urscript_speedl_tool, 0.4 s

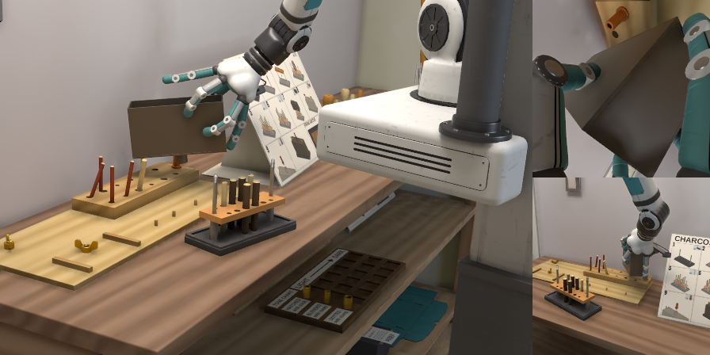R -112 415 1770, -69 73 -6, 6 -3 -100, 73, tips 0 -47 146, 92 -29 144, 26 34 146, -27 34 146, -98 -32 141. Base. Camera 580, 2 29 96, 100 -6 0

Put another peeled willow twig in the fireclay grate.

speedl(in_tool([-0.003, 0.000, -0.003, 0.00, 0.00, 0.00]), a=5)
rq_move(162)
set_thumb([0.000, 0.000, 0.000])
set_index([0.000, 0.000, 0.000])
set_middle([0.000, 0.000, 0.000])
set_ring([0.000, 0.000, 0.000])
set_little([0.000, 0.000, 0.000])
set_base([0.000, 0.000, 0.000])
